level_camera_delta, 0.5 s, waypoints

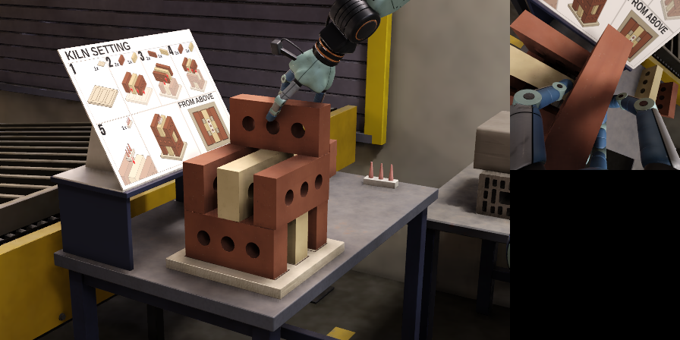R 57 333 1534, -52 79 33, 50 -3 87, 45, tips 0 -46 147, 9 21 141, -13 19 141. Base. Camera 633, 0 29 96, 100 0 0

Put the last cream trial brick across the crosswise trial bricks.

R501463510501504500541t500494500i534505505m469507505 B500500500
